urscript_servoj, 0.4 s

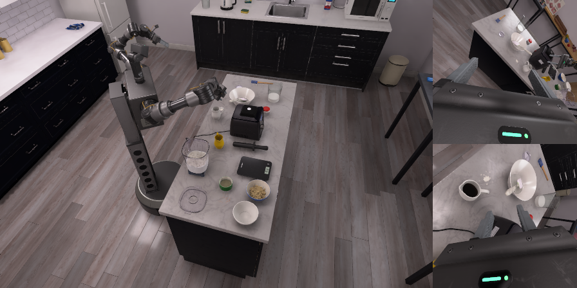R joints 120 24 -122 107 -32 -3 -123, 606 -60 268, 44 47 -76, 73 32 61, 50. L joints 81 117 -33 126 -65 33 -50, 324 513 459, 76 -30 -57, -11 -93 34, 110. Torso joints 772. Base. Camera 94 -1616 1490, 19 66 -73, 95 -31 -4
servoj([2.0934, 0.4253, -2.1226, 1.8753, -0.5530, -0.0606, -2.1542]) # right
rq_move(138) # right
servoj([1.4055, 2.0462, -0.5732, 2.1927, -1.1329, 0.5830, -0.8692]) # left
rq_move(0) # left
set_torso([0.772])
set_base([0.000, 0.000, 0.0000])

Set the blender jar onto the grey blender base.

servoj([2.1422, 0.4238, -2.1139, 1.8753, -0.6073, 0.0212, -2.0969]) # right
servoj([1.4048, 2.0468, -0.5709, 2.1920, -1.1337, 0.5845, -0.8690]) # left
set_base([0.000, 0.000, 0.0001])
